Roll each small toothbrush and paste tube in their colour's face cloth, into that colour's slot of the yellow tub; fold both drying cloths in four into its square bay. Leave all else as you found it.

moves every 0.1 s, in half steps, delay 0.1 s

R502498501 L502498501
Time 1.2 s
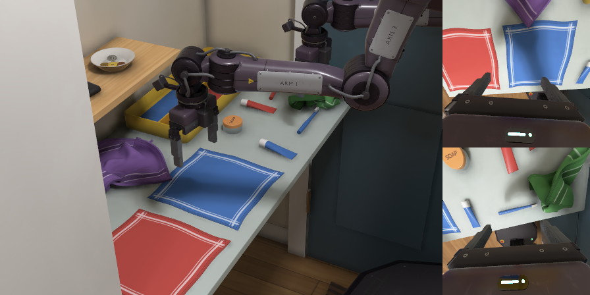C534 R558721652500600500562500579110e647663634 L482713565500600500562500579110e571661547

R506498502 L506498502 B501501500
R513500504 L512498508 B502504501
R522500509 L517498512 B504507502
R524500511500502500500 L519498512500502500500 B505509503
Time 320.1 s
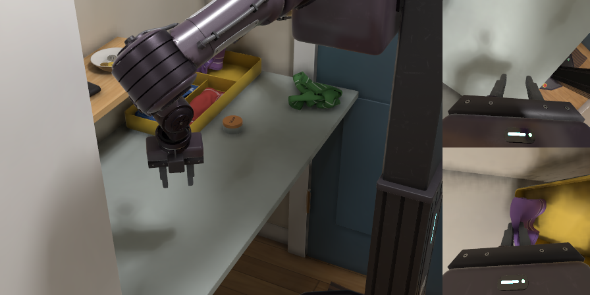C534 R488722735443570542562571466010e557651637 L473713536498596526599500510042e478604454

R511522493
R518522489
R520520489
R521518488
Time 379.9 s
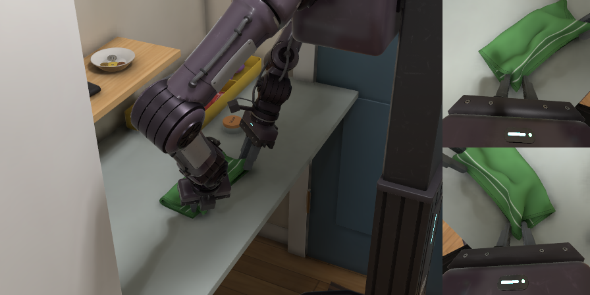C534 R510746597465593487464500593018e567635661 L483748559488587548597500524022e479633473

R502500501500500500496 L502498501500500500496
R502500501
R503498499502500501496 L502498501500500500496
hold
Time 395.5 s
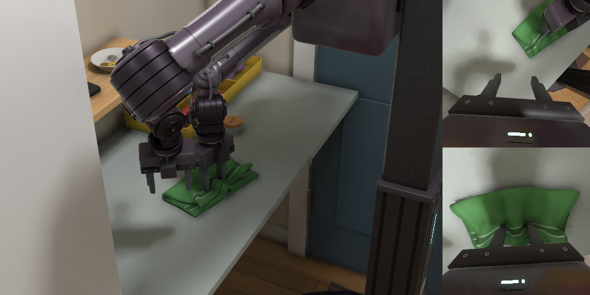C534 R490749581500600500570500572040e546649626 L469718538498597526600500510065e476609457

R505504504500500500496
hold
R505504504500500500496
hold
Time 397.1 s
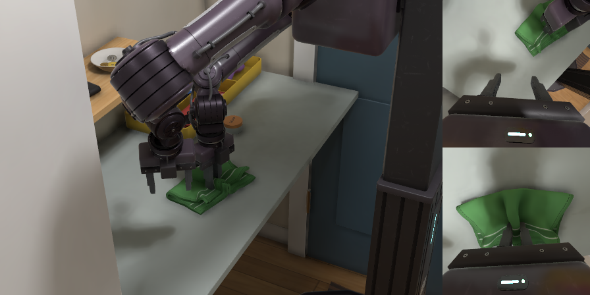C534 R490749581500600500570500572013e546649626 L469718538498597526600500510065e476609457

R505504504500500500497
hold
R505504504500500500497
hold
R504504501501500498497
hold
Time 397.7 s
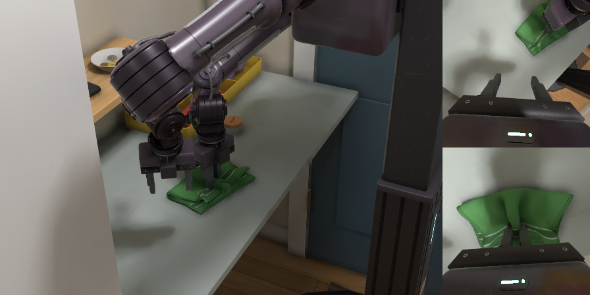C534 R490749581500600500570500572012e546649626 L469718538498597526600500510065e476609457

hold
hold
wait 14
Re522516490
Re539528481
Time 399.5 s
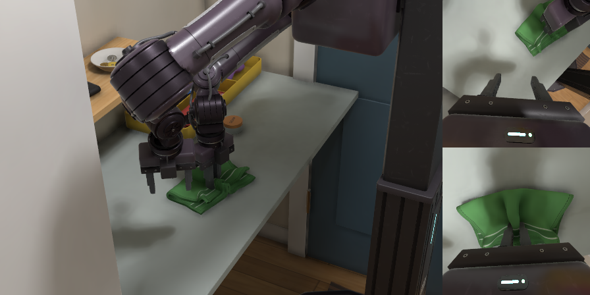C534 R490749581500600500569500572012e547651625 L469718538498597526600500510065e476609457

Re543528478
Re541526477
Re539524476
Re537522474
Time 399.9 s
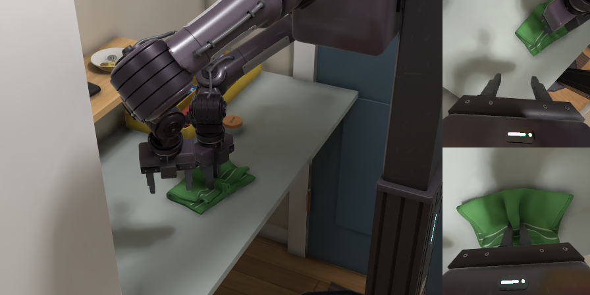C534 R490749581500600500570500572012e556657620 L469718538498597526600500510065e476609457

Re537518474
Re535516473
Re542518465
Re535514469
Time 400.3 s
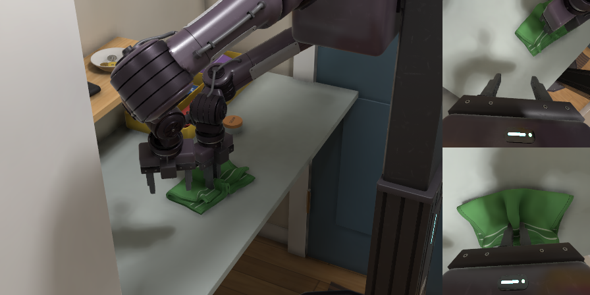C534 R490749581500600500570500572012e564661614 L468718538498597526600500510065e476609457

Re527510473
Re525508472
R506498502
R506486502
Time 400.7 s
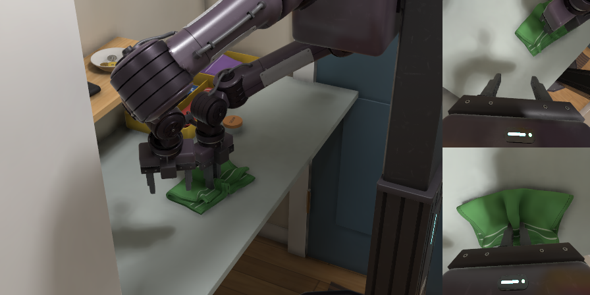C534 R490749581500600500570500572012e570663609 L469718538498597526600500510065e476609457

R505472504
R503458503
R502452501
R502450501
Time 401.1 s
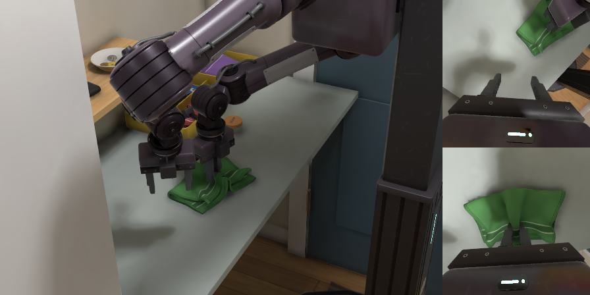C534 R491742582500600500570500572011e573663608 L469718538498597526600500510065e476609457

R500450500
R502450501
R502450501
R502452501
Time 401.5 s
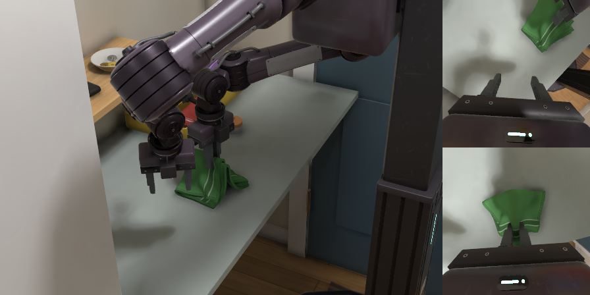C534 R491731582500600500570500572011e576664605 L469718538498597526600500510065e476609457

R502452501
R502452501
R504454501
R502456501
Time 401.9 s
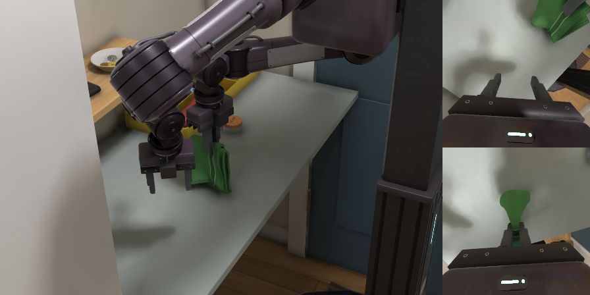C534 R491720582500600500570500572011e577664601 L469718538498597526600500510065e476609457

R503464499
R502474501
R502484501
R502492501
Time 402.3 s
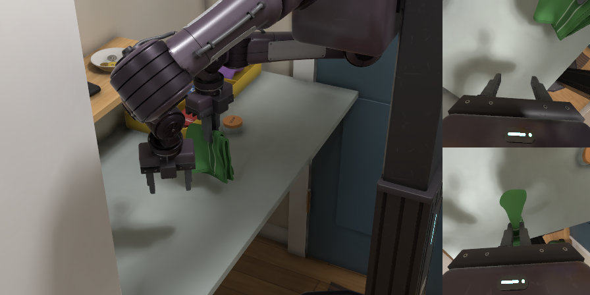C534 R490713581500600500570500572011e578664599 L469718538498597526600500510065e476609457

hold
hold
hold
hold
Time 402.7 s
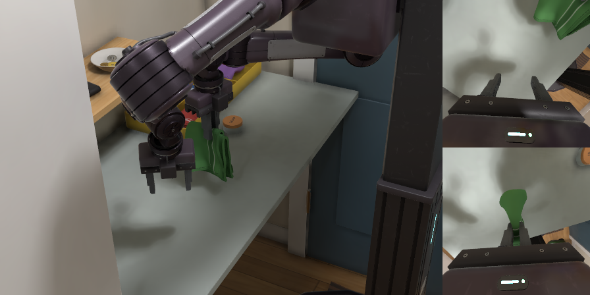C534 R490713581500600500570500572011e578664598 L469718538498597526600500510065e476609457

hold
hold
hold
hold
